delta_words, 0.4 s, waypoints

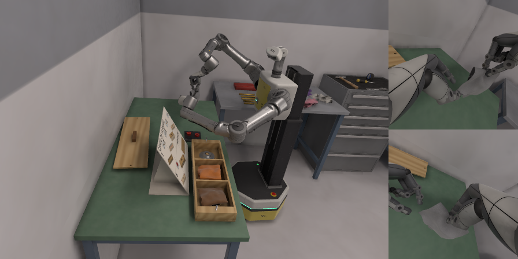R 44 643 1662, 0 100 0, -94 0 33, 0, tips 17 39 135, 18 55 136, 7 49 68, -11 47 60. L 15 698 1565, 42 51 75, 87 0 -49, 11, tips 15 -31 134, 17 -70 135, 7 -47 80, -11 -43 72. Base. Camera 866, 4 51 86, 100 -7 0

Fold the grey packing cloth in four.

R right 0t504533485i506468483m500500500r500500500 L right 7 down 9 away 19 tipaway 1 cw 1 open 1t499500500i500499500m500500500r499500500 B500500500
